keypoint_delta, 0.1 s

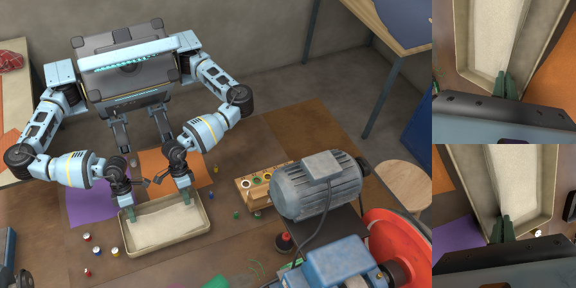R -311 1207 627, 16 91 -39, 33 -42 -85, 3. L -122 1205 696, 16 91 -39, -34 42 84, 2. Base. Camera 1239, -1 78 62, 100 1 0

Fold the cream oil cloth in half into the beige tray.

R500502501498502504501498496 L499502501502498497499502505 B500500500
